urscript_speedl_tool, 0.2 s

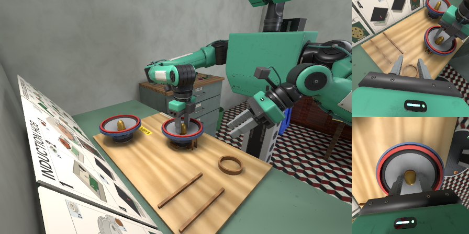R 22 330 588, 0 100 1, 63 -1 77, 45. L 162 241 417, -70 70 12, 16 0 99, 41. Base. Camera 411, -1 43 90, 100 1 0

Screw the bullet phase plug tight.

speedl(in_tool([-0.002, 0.001, -0.005, 0.00, 0.00, -0.03]), a=5) # right
rq_move(151) # right
speedl(in_tool([0.000, 0.000, 0.000, 0.00, 0.00, 0.00]), a=5) # left
rq_move(161) # left
set_base([0.000, 0.000, 0.00])
